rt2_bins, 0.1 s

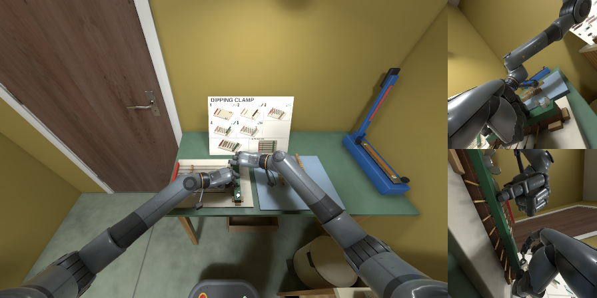R 641 -61 48, 62 39 -68, -9 90 43, 18, tips 17 22 108, 26 68 109, 6 44 68, -13 41 61. L 510 -52 52, 20 -58 -79, -26 75 -61, 0, tips 23 -44 81, 24 -49 125, 6 -44 75, -13 -40 67. Base. Head 0 46. Camera 156 0 649, 69 0 -73, 0 -100 0

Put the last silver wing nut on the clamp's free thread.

0 128 128 131 128 128 128 248 128 128 128 128 128 128 128 128 128 128 128 128 128 128 128 128 128 128 255 128 128 128 128 128 128 128 128 128 128 128 128 128 128 128 128 128
